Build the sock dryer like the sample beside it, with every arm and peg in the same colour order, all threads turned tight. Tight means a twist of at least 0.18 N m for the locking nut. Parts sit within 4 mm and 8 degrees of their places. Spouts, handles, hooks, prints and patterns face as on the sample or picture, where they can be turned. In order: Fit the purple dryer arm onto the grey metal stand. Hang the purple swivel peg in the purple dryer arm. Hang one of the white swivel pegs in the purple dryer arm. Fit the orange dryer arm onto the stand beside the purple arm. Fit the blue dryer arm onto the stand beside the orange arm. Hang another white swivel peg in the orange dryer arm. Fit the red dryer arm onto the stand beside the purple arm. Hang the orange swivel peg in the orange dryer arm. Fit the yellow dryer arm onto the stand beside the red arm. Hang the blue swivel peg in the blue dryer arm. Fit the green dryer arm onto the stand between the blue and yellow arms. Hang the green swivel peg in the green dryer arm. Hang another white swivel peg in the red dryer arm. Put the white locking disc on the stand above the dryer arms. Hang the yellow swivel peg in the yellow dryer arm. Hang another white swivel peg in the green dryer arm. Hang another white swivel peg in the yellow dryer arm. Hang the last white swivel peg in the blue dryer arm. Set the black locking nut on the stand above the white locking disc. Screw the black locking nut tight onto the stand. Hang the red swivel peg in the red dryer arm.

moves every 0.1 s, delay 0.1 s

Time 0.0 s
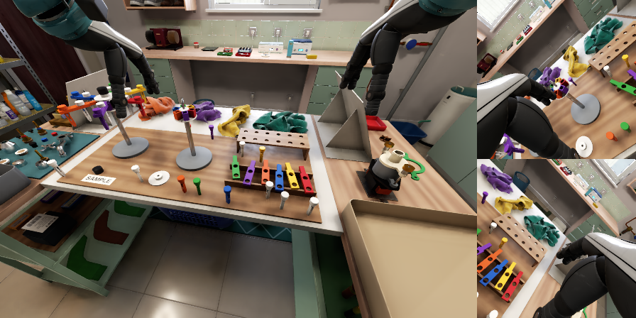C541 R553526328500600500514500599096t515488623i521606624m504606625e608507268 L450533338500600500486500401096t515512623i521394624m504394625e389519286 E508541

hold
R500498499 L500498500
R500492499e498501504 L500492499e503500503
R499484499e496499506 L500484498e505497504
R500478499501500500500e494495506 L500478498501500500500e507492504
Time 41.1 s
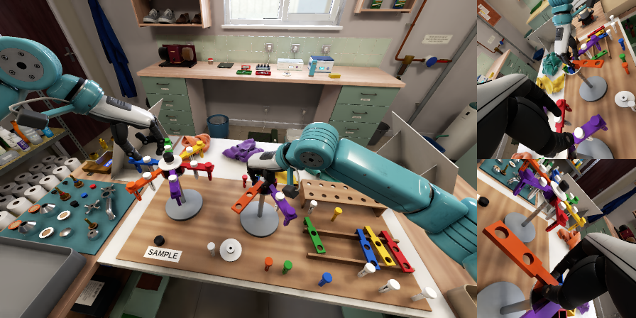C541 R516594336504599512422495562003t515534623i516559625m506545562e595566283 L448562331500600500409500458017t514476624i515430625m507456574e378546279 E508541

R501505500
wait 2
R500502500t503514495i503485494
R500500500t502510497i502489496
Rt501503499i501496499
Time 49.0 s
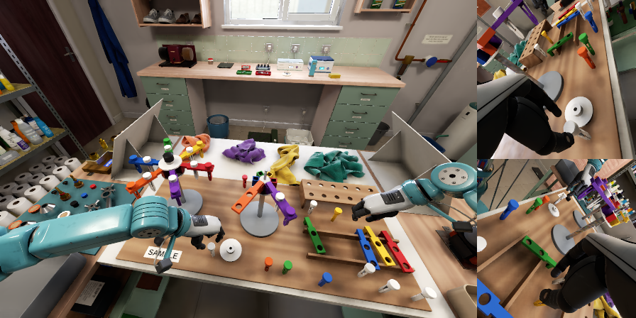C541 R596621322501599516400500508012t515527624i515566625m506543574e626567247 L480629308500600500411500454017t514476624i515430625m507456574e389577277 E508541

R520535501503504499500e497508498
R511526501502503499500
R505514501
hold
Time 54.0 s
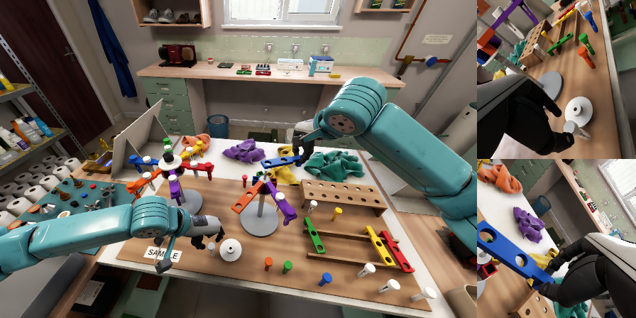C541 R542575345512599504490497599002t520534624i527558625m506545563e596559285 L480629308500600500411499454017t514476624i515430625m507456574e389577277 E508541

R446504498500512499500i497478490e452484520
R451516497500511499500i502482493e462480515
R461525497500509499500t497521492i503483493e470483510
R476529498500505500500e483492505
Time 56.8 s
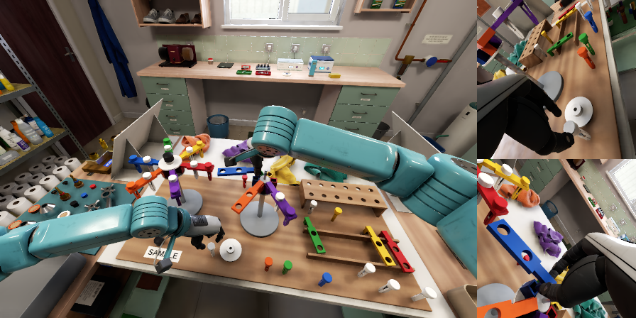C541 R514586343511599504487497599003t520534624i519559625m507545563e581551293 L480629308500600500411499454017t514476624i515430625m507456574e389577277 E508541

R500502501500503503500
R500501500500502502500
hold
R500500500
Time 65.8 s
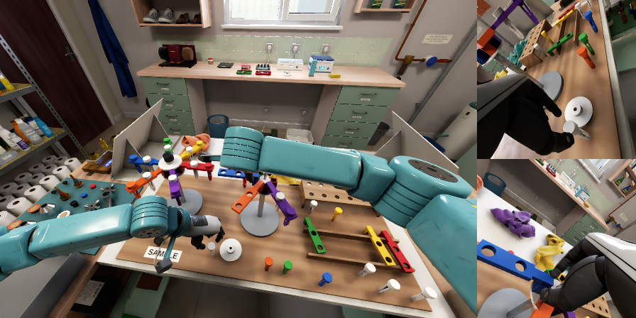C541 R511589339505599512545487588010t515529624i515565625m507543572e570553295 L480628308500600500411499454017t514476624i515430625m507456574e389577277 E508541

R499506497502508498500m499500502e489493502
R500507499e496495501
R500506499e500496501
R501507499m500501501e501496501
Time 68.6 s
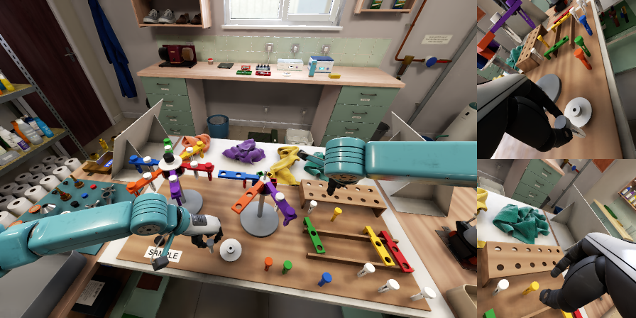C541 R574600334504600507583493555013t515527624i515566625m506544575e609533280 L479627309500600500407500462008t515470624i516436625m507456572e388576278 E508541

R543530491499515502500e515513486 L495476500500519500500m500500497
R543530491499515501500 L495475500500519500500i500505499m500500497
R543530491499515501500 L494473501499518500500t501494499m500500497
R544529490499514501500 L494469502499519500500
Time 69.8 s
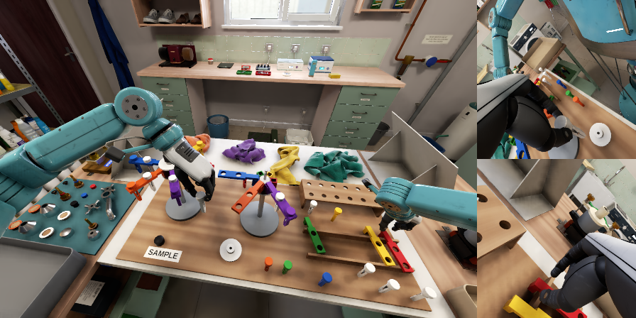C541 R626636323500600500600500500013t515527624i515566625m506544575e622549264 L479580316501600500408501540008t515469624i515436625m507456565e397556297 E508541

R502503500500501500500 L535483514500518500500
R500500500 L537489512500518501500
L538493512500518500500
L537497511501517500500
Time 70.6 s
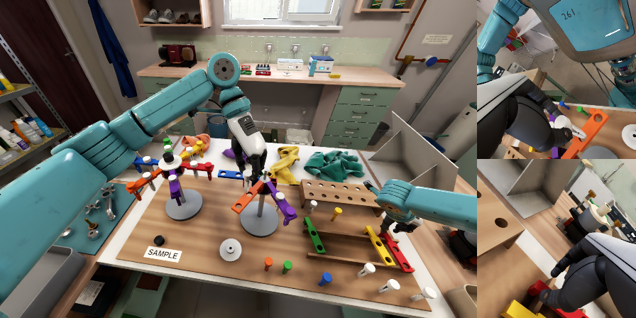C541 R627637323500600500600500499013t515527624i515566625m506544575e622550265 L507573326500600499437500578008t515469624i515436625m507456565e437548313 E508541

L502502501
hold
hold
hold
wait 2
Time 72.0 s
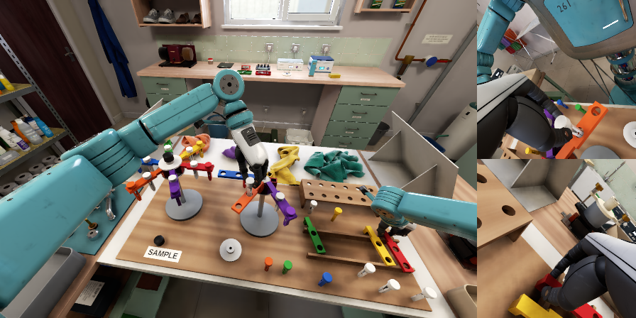C541 R626643323500600500600500499004t515533623i516561624m506544573e620554266 L508582326501600498438502578008t515469624i515436625m507456565e438552312 E508541

Rt501509497i501491497m500500498 L500516500
Rt502518493i503483493m500500497 L500512500
Rt502518493i503483493m500500497 L500510500
R500498500t502518493i503482493m500500497 L500509500
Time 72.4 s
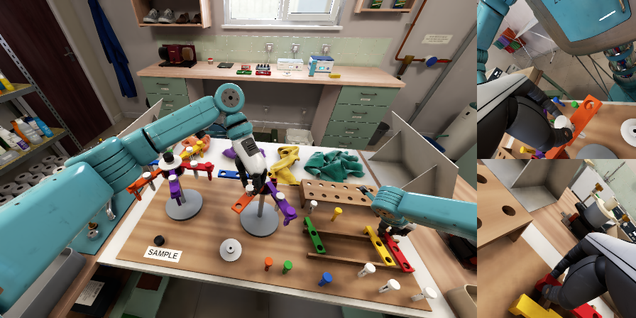C541 R626643323500600500600500499002t516535623i516560624m506543571e620554266 L508588326501600498438502578008t515469624i515436625m507456565e438555312 E508541

R499489500501499500500t502518494m500500497 L500507500
R495479501501497500500m500500497e506486496 L500504500t500496499i501505499
R485469504500492499500m500500497 L500502500t500499500i500502500
R475463506499486499500 Lt500501500i500499500
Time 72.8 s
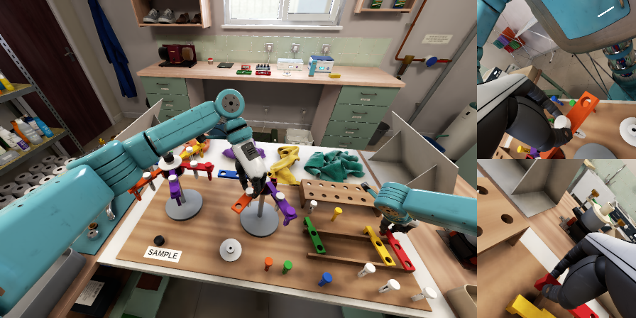C541 R625637323500600501600500502002t516535623i516560624m506543567e621551265 L508590326501600498438502578008t515469624i515436626m507456565e438557311 E508541

R468462508500482499500m500500497 Lt500501500i500499500
R466464509500481499500 L500498500t500502500i500498500
R465465510500481499500e499482503 L500490500t500502500i500497500
R464465511499481500500m500501498 L499481499500499500500t500504500i500495500m500500501
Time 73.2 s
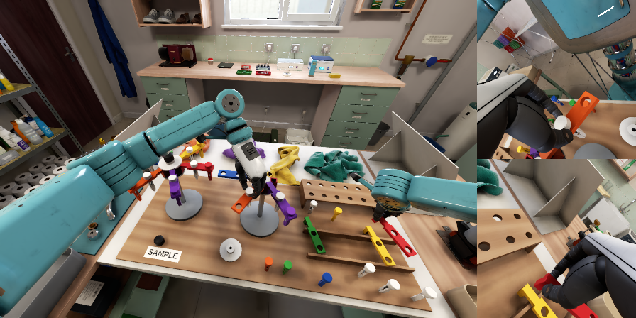C541 R611621326502600501596498528002t516535623i516560624m506543564e623544264 L508590326501600498438502578011t515472624i515434626m507456565e438557311 E508541

R463466513499481499500 L495474492500497500500t500504500m500502504
R462468514499481499500 L491474484500494500500i500498500m500500506e481491501
R459469515500481499500 L486485471500489500500m499500506e466499496
R458471514500481499500 L482501461500484501500m499500502
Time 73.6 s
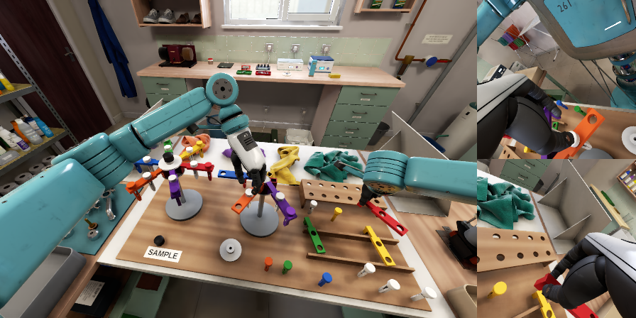C541 R595607332503600501584497554002t516535623i516560624m506544563e621537267 L506580321501600499433502574017t515475624i515430626m507457570e434553312 E508541

R456473513499481499500e485485516 L484514458499482501500m500500502
R453476512499481500500e483485517 L490522461499482500500m500500502
R451479511499481500500e482487517 L497527468500482500500
R450481509499482499500e478489519 L502528474500482500500
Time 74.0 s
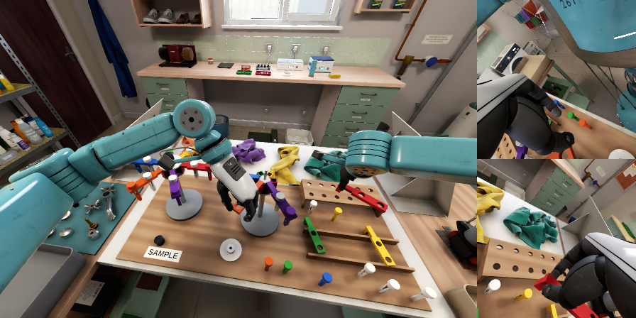C541 R576596337504600501566496575002t516535623i516560624m506544563e615531274 L500586305500600499416501554017t515476624i515430626m506457573e417559307 E508541

R449483507500482499500e477489518 L507528479499482500500
R447485505500481499500 L511528484499482500500
R447486504499481500500 L514528490500482500500m500500501
R447489503499481500500 L515528493500482500500
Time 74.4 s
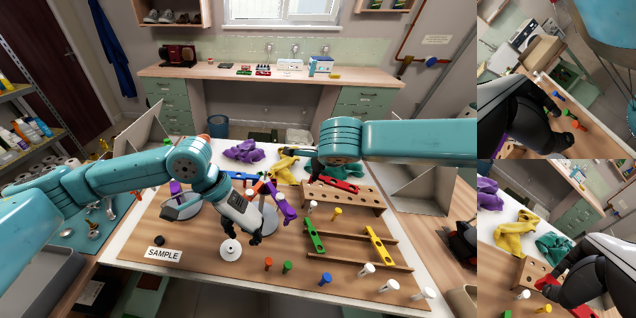C541 R554589340506600502543496590002t516535623i516560624m506544563e605527282 L504599297500600499405500530017t515476624i515430626m506457574e412565303 E508541

R448491502499482499500e471493516 L516527496500482500500
R451494501499484499500e472493514 L517525498500482500500
R463499501499488500500 L517524501501481500500
R476504501500491500500 L517524502501481500500
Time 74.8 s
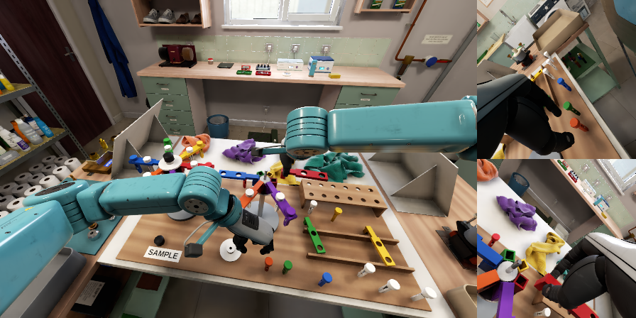C541 R532585341507600501519497598002t516535623i516560624m506544563e593524288 L511610295500600499400500503017t515476624i515430626m506457574e415573300 E508541

R489504500 L518524503501482500500
L517524504500482500500
R500501500500500501500 L516523504500483500500
L515523504501485500500
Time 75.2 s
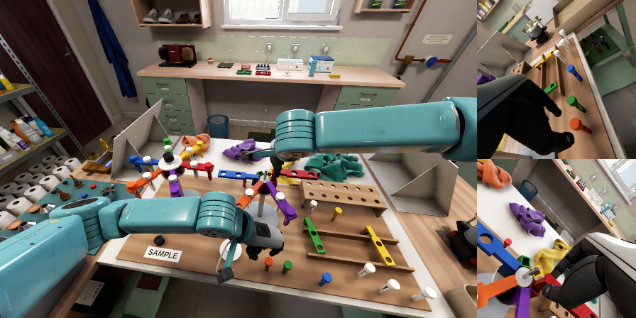C541 R528587341507600502513497599002t516535623i516560624m506544563e589525290 L518620297500600499403500476017t515476624i515430626m506457574e422582297 E508541

L512521504501488500500
L508518503501492500500
L504511502500496500500
L501504500
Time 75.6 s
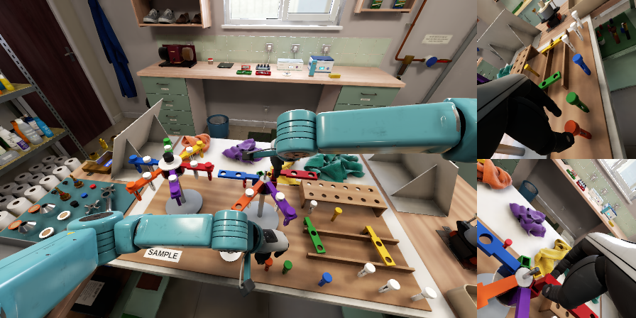C541 R528587341506600502513497599002t516535623i516560624m506544563e590525290 L522629298499600500408499462017t515476624i515430626m506457574e427589293 E508541

hold
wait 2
R501500500500500499500
R501500499499501498500
hold
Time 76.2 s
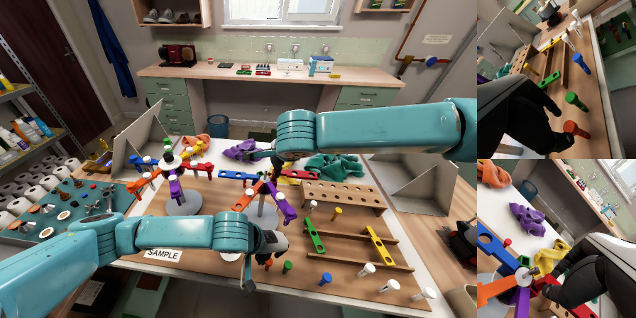C541 R528587341507600502514497599002t516535623i516560624m506544563e590525290 L522629298500600499408499461017t515476624i515430626m506457574e428589293 E508541

R499501500t501518493m500501500
R500503500
R500505500
R500505500
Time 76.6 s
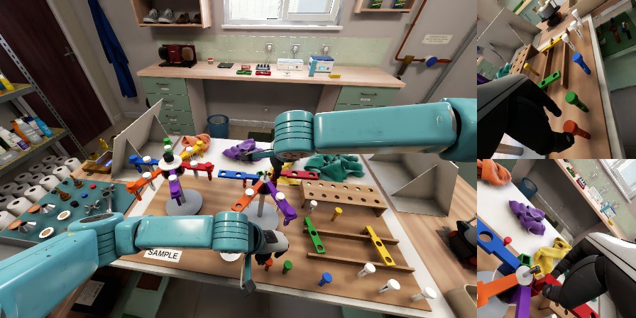C541 R528588341508600501514498599003t515535623i516560624m506545562e589525290 L522629298500600499408499461017t515476624i515430626m506457574e428589293 E508541

R500506500
R500506500
R500506500
R500507500
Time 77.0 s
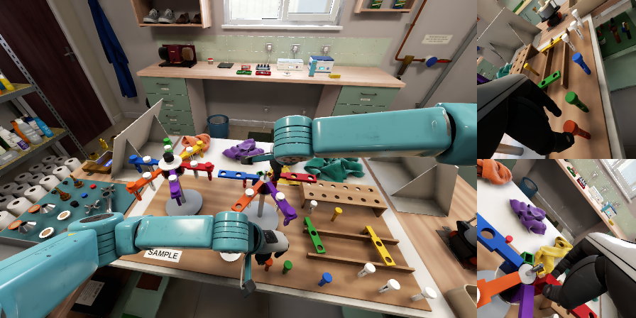C541 R528590341508600501514498599002t515535623i516560624m506545562e589526291 L522629298500600499408499461017t515476624i515430626m506457574e428589293 E508541

R500507500
R500507500
R500507500
R500507500
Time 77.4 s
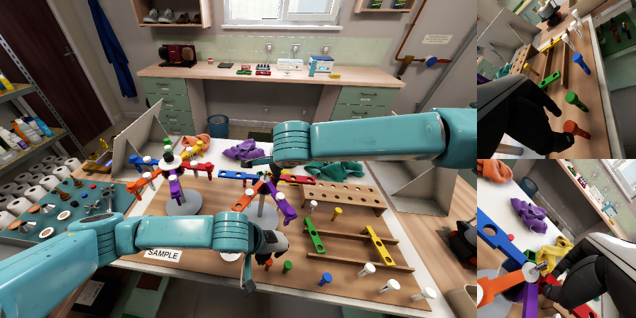C541 R528592341508600501514498599002t515535623i516560624m506545562e589528291 L522629298500600499408499461017t515476624i515430626m506457574e428589293 E508541

R500507500
R501507500
R501507500
hold
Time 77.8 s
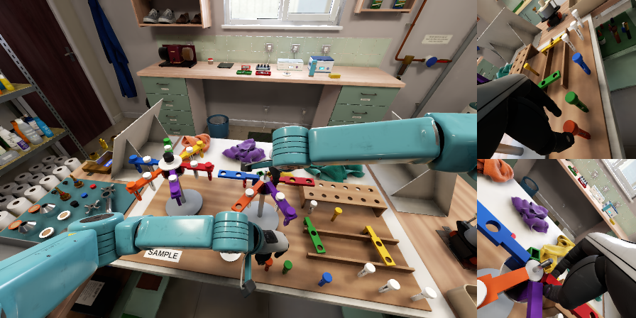C541 R528594341508600501514498599002t515535623i516560624m506545562e588529291 L522629298500600499408499461017t515476624i515430626m506457574e428589293 E508541

hold
hold
R501502500t502516494i503483493 L501507501
R501500500t502512496i502487496 L501513501501499500500
R501500500t501504499i501496499 L500513501
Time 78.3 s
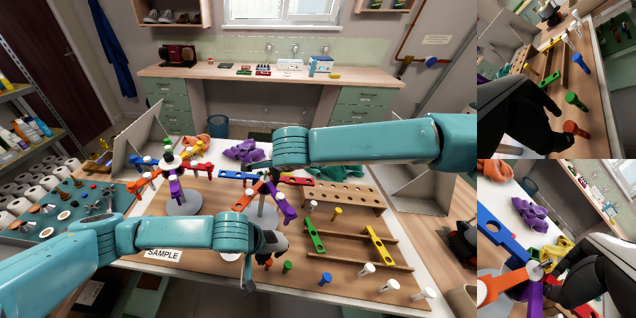C541 R528594341508600501514497599002t515535623i516560624m506545562e588529291 L523630298500600499408499461017t515476624i515430626m506457574e428590293 E508541

R501498500t500499500i500501500 L500511500500500500500
R500490500i500501500e499491499 L500507500
R502481499500501500500t500498500i500501500e502487497 L500504500t500498500i500503500
R515477494501505500500i500501500e512485492 Lt500496500i500506499m500500499
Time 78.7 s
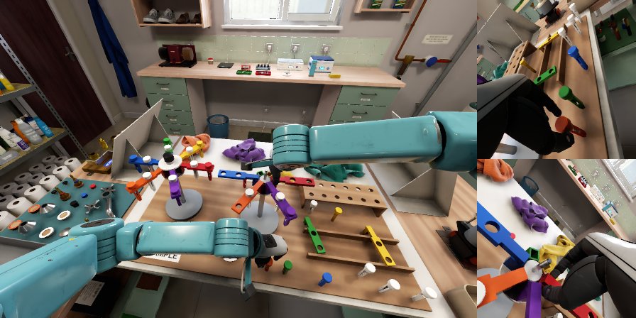C541 R528593341508600501514498599006t515533623i516562625m506545563e588528291 L523634298500600500408500461017t515476624i515430626m506457574e428591291 E508541

R530480488501510501500t500496500i500502500m500498503e523487487 Lt500498500i500504499m500499500
R543486484501515502500t500496501i499503501m500499504e530492482 Lt500499500i500503500
R550492482501518502500t500496501m500499507e533495479 Lt500496499i500505499m500500499
R553500483500519501500 Lt500496500i500504500m500500501
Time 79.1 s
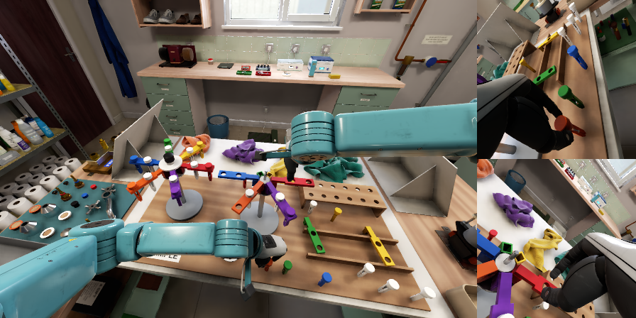C541 R539585337506600502527497596009t515530624i516564625m506544565e597523286 L523636298500600500408500461013t515473624i515434625m506456574e427592291 E508541

R554507485500519501500m500500503 Lt500496500i500504500m500500501
R553515488500519501500i500500499m500500502 Lt500499500i500502500m500500501
R551522491500519501500m500500502 L500498500t501496498i501505498m500500497
R548527493500519501500i500501500m500500502e521514482 L500489501
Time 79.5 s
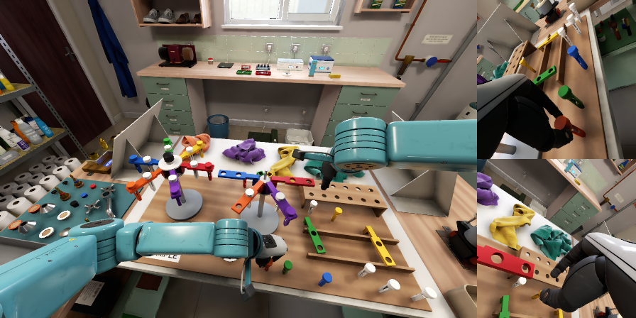C541 R562587330504600501553497585012t515528624i515566626m506544570e611525276 L523635298500600500408500461009t515471625i515437626m506456574e427591291 E508541

R545529495501519501500m500500502e516514485 L498479501500499500500t501493499i501506499m500500497
R543530497501519501500m500500502e512514488 L492473502500493500500t500493499m500500497
R540530498500519500500m500500502 L486473503500487500500m500500497
R537528498500519500500 L484473506500483500500m500500497
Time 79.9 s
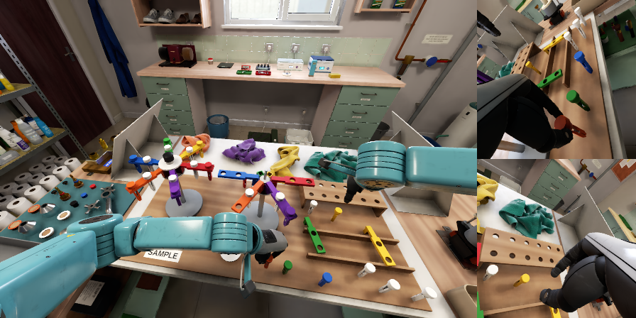C541 R582599328502600501575498567012t515528624i515567626m507543573e619532269 L521627299500600500410500457008t516470624i516438626m506456571e427589292 E508541

R535528498500520501500 L484474508500482500500e496496504
R534528499501520501500 L488466512500482500500m500500497e504491510
R532528499501519500500 L492455514501482500500
R531530499500519500500 L495448514500483500500
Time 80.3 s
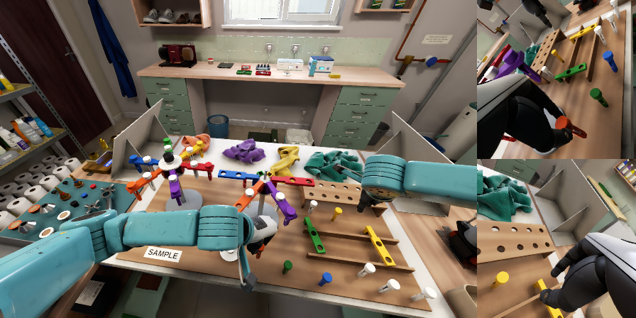C541 R597611327501600500591499542012t515528624i515567626m507543574e621538267 L515615302500600500424500435008t515470624i516438626m507456567e426587294 E508541

R530532499500519501500 L496447514500483500500
R527537500500518501500e494516506 L496449513500483500500e523470523
R524540500500516500500e492517508 L495451513500482501500e518457527
R516535500500511500500 L493457512500481501500e512453524
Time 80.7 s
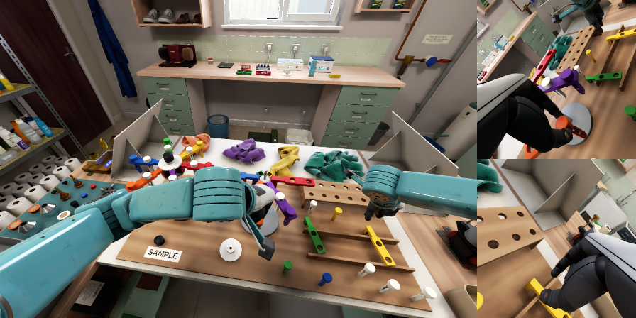C541 R610625327500600500599500515012t515528624i515567626m507543574e620545268 L513592308501600500442501418008t515470624i516438626m507456566e434578302 E508541

R508527500501505500500 L492464510500481500500e508455519
R503515500 L491471508500482500500e501452516
L491476508500482500500e497448513
R500500500500500500500 L490481507500482500500e495451508
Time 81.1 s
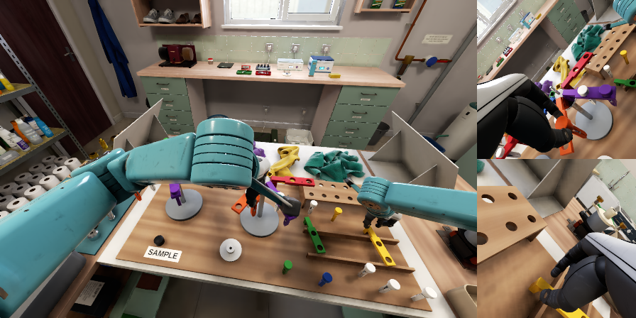C541 R614637327500600500600500505012t515528624i515567626m507543574e617551270 L509576312501600501467501406008t515470624i516438626m507456566e438558311 E508541

L489485506500483500500e496459504
L490489505500484500500e496465502
L490493505500485500500e498471500
L490498505500485500500e498476499
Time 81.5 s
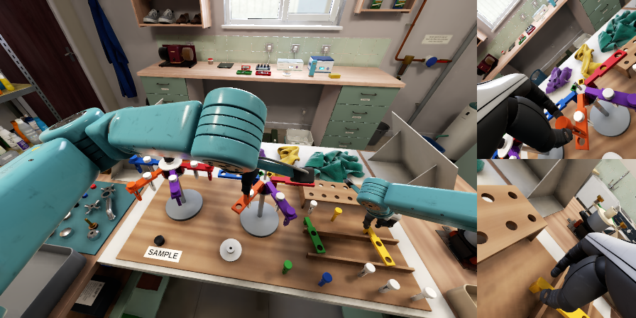C541 R614637327500600500600500505012t515528624i515567626m507543574e617551270 L505570315500600501492501400008t515470624i516438626m507456566e436540313 E508541

L490504504500486500500e497483499
L493512502500490499500e497491499
L496518501500494500500e496494500
L498513501500497500500e500496499
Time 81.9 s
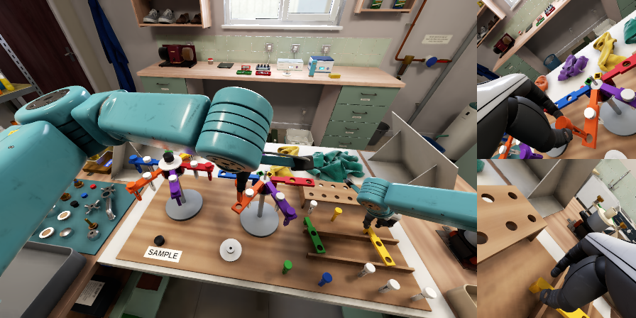C541 R614637327500600500600500505012t515528624i515567626m507543574e617551270 L501571317501600501511501401008t515470624i516438626m507456566e435533313 E508541

hold
hold
hold
R501504500500502500500 L500500499501501500500
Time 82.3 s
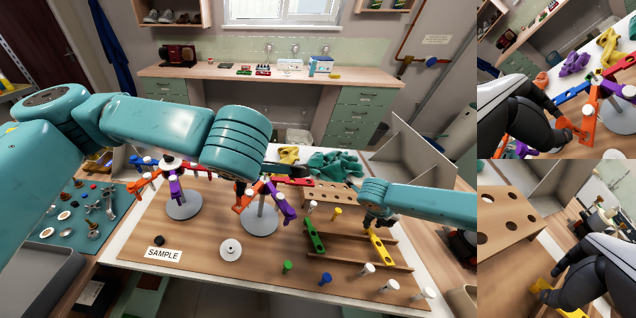C541 R615638327500600500600500505012t515528624i515567626m507543574e617551270 L501575317501600501514501401008t515470624i516438626m507456566e434532313 E508541

R502508500500504500500 L499500499502501500500e499492499
R501510500 L499502499502500500500e499490499
R500510500500501500500 L500503500e500492499
R500509501 L501505500e501493499
